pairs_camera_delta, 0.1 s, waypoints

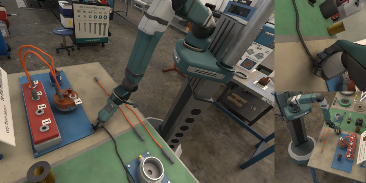R -176 150 663, -51 58 63, -44 45 -77, 13, tips 16 34 123, 21 62 125, 4 61 124. Base. Camera 1403, 21 -75 -63

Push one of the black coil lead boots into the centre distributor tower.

position x=+5 y=-60 z=-38 rotation rx=-9.9 ry=+7.0 rz=+3.4 grip=-13 thumb thumb_x=+2 thumb_y=+20 thumb_z=-7 index index_x=-1 index_y=-16 index_z=-6 middle middle_x=+0 middle_y=-5 middle_z=-2 | base forward=+0 left=+0 turn_left=+0.0
